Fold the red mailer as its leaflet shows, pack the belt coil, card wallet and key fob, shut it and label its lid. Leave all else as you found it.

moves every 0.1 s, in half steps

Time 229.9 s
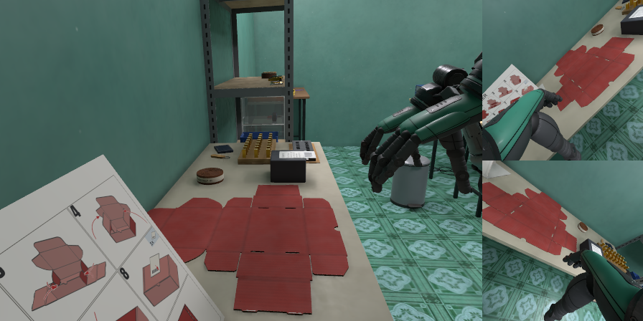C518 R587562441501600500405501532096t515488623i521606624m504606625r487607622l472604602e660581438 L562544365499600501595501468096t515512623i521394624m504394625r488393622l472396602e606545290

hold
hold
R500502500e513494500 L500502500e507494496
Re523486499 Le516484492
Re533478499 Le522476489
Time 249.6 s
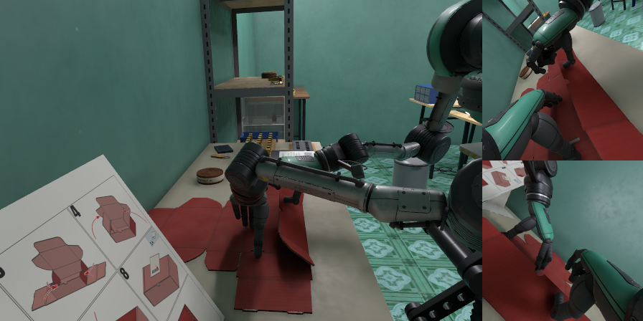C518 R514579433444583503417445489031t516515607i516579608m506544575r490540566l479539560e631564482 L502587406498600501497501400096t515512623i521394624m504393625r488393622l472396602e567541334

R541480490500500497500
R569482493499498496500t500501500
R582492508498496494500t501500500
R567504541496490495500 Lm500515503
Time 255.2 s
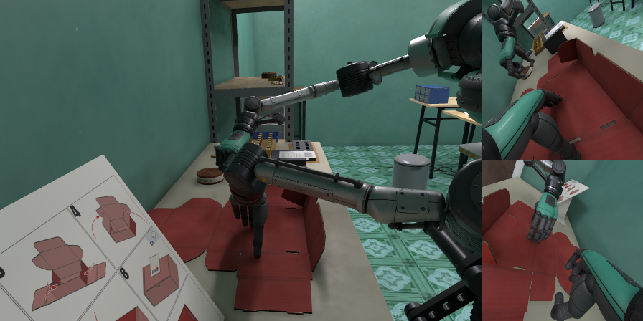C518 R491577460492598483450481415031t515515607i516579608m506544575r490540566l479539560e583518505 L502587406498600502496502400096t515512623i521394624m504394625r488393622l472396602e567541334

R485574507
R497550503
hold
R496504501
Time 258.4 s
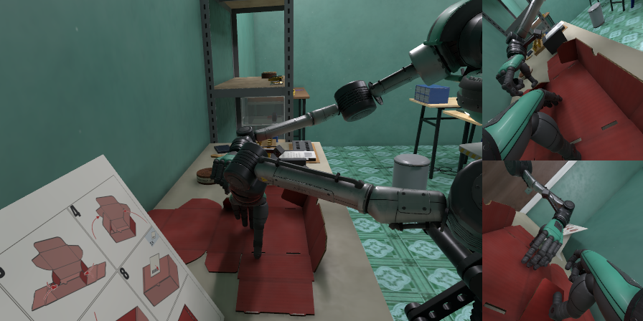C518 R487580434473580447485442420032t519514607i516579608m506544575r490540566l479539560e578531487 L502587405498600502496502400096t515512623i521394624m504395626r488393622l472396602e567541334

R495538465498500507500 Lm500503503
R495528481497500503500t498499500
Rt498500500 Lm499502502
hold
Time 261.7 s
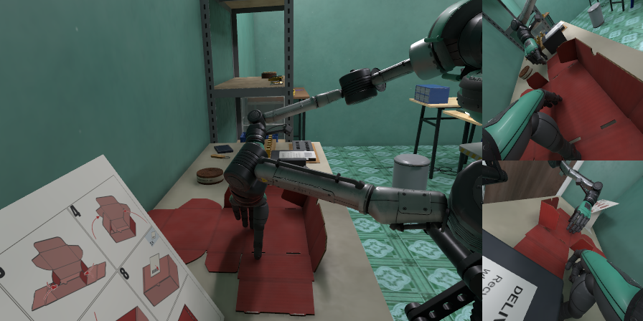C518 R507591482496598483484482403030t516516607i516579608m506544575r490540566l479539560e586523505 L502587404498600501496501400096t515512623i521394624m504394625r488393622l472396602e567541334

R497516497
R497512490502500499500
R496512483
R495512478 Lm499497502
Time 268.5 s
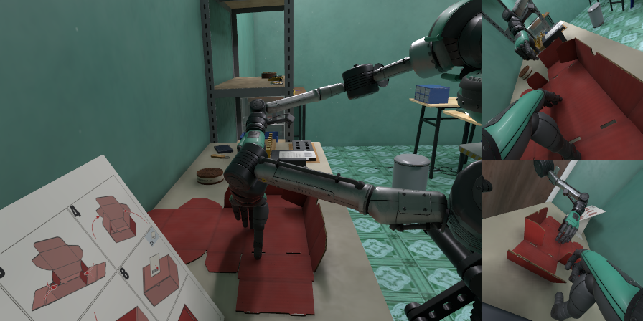C518 R506580474494597476479475405030t515516608i516578608m507544574r490540566l479539560e590520511 L502587404498600501496501400096t515512623i521394624m504393625r488393622l472396602e567541334

R496510498
hold
hold
Lm498497502
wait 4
Rt501503499i500495500
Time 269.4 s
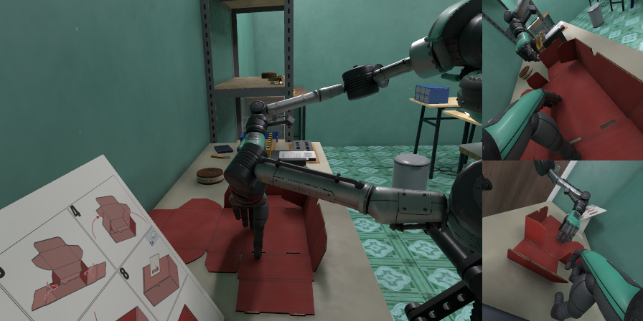C518 R506581474494597476479476405030t515516608i516578608m507544574r490540566l479539560e590520511 L502587404498600502496501400096t515512623i521394624m504394625r488393622l472396602e567541334

Lm498496501
R497502503t501504499i501495500
Rt501505500i501495500
Ri501495500
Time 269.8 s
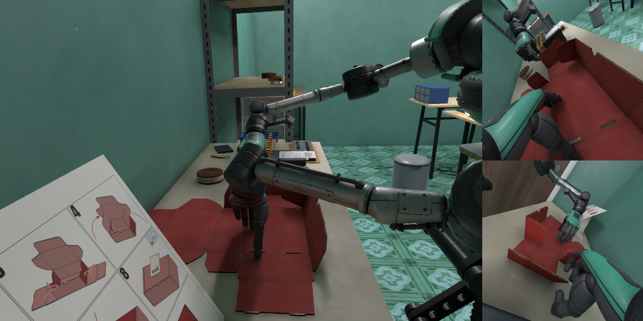C518 R506581474494597476479476405022t517520607i517572608m507544574r490540566l479539560e590520511 L502587404498600502496501400096t515512623i521394624m504394625r488393622l472396602e567541334

Ri500495500
Ri500495500
Rt500503500i500495500
Rt500503500i501495500
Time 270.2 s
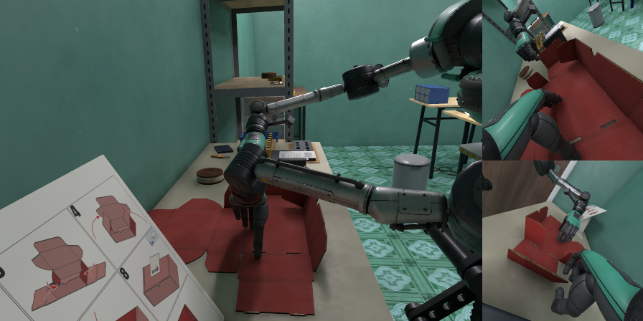C518 R506580474494597476479476405016t517524607i517566608m507544574r490540566l479539560e590520511 L502587404498600502496501400096t515512623i521394624m504394625r488393622l472396602e567541334

Rt500504500i500495500
Rt501504500i501495500
Rt501504500i501495500
Rt500504500i500495500
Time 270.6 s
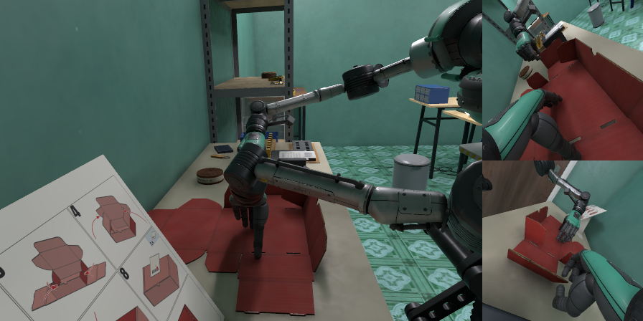C518 R506581474494597476479476405008t518529607i518560608m507544574r490540566l479539560e590520511 L502587404498600502496501400096t515512623i521394624m504394625r488393622l472396602e567541334

Rt500504500i501495500
Rt500504499i501495500
Rt500504499i501495499 Lm498496500
Rt500504500i500496500
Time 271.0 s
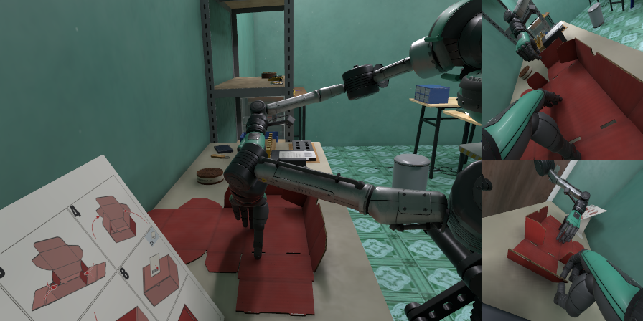C518 R506581474494597476479476405000t518534606i519553608m507544574r490540566l479539560e590520511 L502587404498600501496501400096t515512623i521394624m504394625r488393622l472396602e567541334

Rt500504500
Rt500503498i500497498
Rt502512492i503488491m500500498r500501498l500500498
Rt503520486i505481484m500500497r500500497 Lm499496502
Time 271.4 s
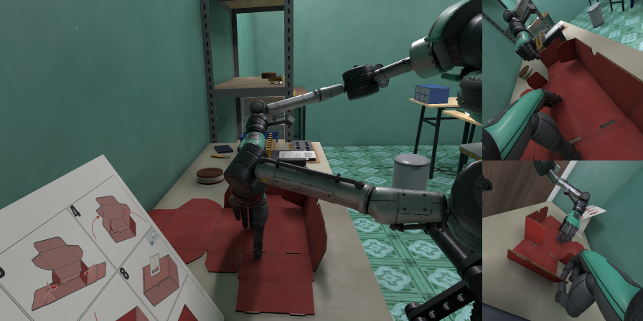C518 R506580474494597476479476405000t518536606i519552608m507544574r490540566l479539559e590520511 L502588404498600501496501400096t515512623i521394624m504393624r488393622l472396602e567541334

Rt503522484i505479482m500500497l501500497
Rt503523485i505478482m500500497r500500497
R497502503503500497500m500500497r500500497l501501497 Lm499498502
R496502501506500498500i505478482m500500497
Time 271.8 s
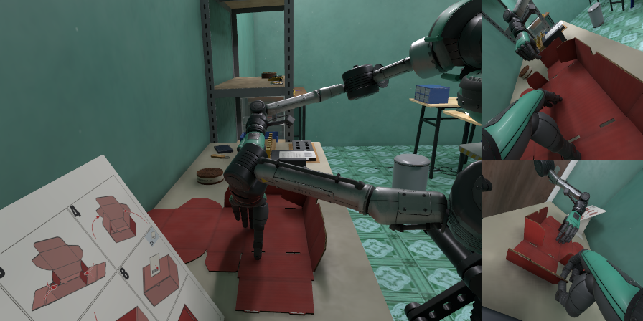C518 R506580473495597476480476405000t518537606i519552608m507544569r491540562l479539556e590520511 L502587404498600501496501400096t515512623i521394624m504391625r488393622l472396602e567541334

R496502498506502498500m500500497r499500497l500500498 Lm499499502
R496502498506502498500m500500497l500500498 Lm498500502
R496502498506500498500i505477481m500500497r500501497l500500498
R496502498506500498500
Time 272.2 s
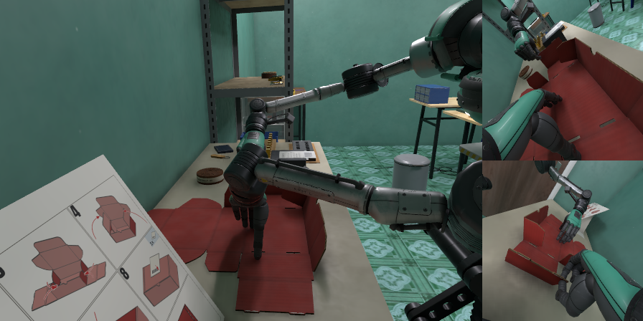C518 R506580472495598480479479404000t518538606i519552608m507544566r490540559l479540553e589519511 L502587404498600502496501400096t515512623i521394624m504392625r488393622l472396602e567541334

R496502498506500498500m500501497r500501498l500501498 Lm499501502
R496502498506500498500
R496502495506502498500
R496502495506502498500i505478480r500501499l500501499 Lm499501502
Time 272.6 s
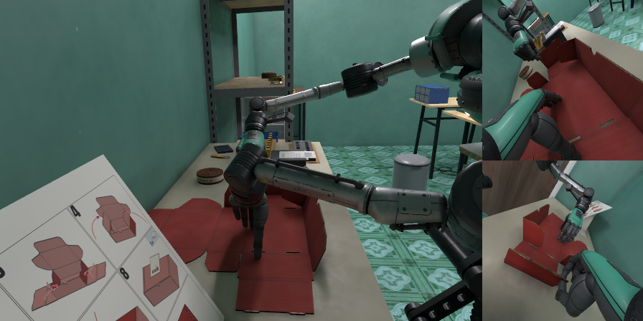C518 R506579471496599483479483404000t518538606i519551608m507545563r490541557l478541552e589518511 L502587404498600502496502400096t515512623i521394624m504392625r488393622l472396602e567541334

R496502495506500498500 Lm499502502
R495492488512500498500
R494476477520500496500r499502499e488468502
R494464464528500493500
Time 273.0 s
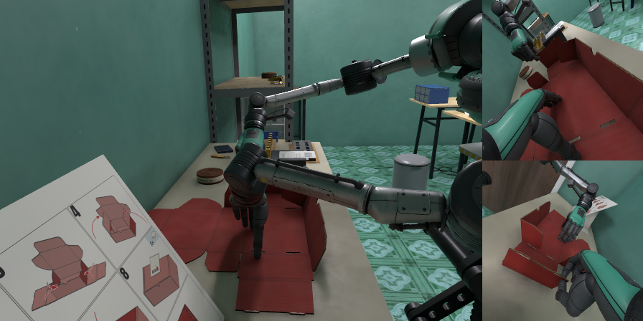C518 R505577468498600492479492403000t518538606i519551608m507545563r490542556l478542551e588515511 L502587405498600502496501400096t515512623i521394624m504393625r488393622l472396602e567541334

R493460457531500493500 Lm498502502
R493464451532500492500
R493468447532500492500
R492474442532500492500
